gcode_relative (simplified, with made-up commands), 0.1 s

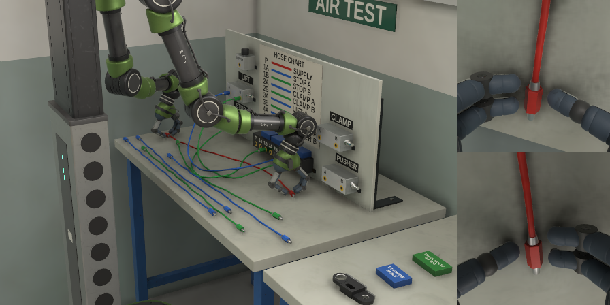R 490 -296 853, 12 -11 -99, 97 -22 14, 24, tips 0 -21 129, 12 20 130, -12 20 130. L 366 437 854, 12 10 -99, -98 -16 -14, 24, tips 0 21 129, 12 -20 130, -12 -20 130. Base. Camera -658 -2025 1776, 44 83 -35, 88 -47 -1

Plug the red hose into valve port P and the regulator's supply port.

T1 G91 G1 X-0.3 Y-0.1 Z0.2 A0.0 B0.0 C0.0 S24.5
T2 G91 G1 X-0.3 Y-0.1 Z0.2 A0.0 B0.0 C0.0 S23.9
